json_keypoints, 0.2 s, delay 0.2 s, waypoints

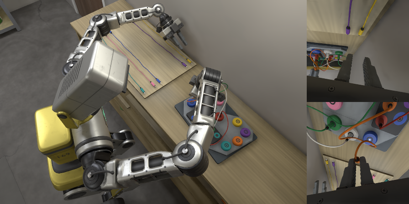R 509 9 132, 8 39 -92, -74 -60 -32, 10. L 580 289 109, 39 -70 -61, 92 36 17, 24. Base. Camera 157 -435 928, 17 48 -86, 94 -35 -1
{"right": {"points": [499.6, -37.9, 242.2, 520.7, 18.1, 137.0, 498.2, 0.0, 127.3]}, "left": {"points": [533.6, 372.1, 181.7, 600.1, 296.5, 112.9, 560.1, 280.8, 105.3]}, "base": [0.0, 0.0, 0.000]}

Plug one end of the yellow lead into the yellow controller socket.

{"right": {"points": [514.6, -109.9, 256.2, 551.6, -82.2, 145.0, 541.8, -98.7, 139.4]}, "left": {"points": [536.3, 354.7, 166.5, 609.8, 282.2, 101.6, 571.9, 261.3, 96.6]}}
